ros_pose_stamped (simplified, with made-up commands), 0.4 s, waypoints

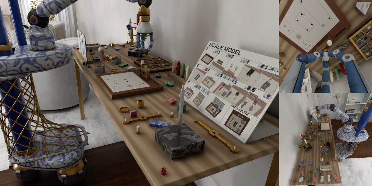R 558 -356 947, -1 0 -100, 96 27 -1, 16, tips 0 -15 147, 15 8 147, -14 9 146. Base. Camera 56 -1485 1231, 35 84 -40, 92 -39 0
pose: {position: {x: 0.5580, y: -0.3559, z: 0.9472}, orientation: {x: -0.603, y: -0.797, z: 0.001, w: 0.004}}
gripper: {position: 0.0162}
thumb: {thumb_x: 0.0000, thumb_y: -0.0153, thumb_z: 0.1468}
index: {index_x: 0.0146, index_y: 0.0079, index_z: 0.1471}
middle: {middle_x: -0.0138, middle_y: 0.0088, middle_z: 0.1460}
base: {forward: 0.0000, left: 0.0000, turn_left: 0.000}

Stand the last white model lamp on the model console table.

pose: {position: {x: 0.5599, y: -0.3992, z: 0.8984}, orientation: {x: -0.604, y: -0.797, z: 0.002, w: 0.000}}
gripper: {position: 0.0011}
thumb: {thumb_x: 0.0000, thumb_y: -0.0111, thumb_z: 0.1451}
index: {index_x: 0.0100, index_y: 0.0033, index_z: 0.1447}
middle: {middle_x: -0.0108, middle_y: 0.0065, middle_z: 0.1446}
base: {forward: 0.0001, left: 0.0001, turn_left: 0.000}
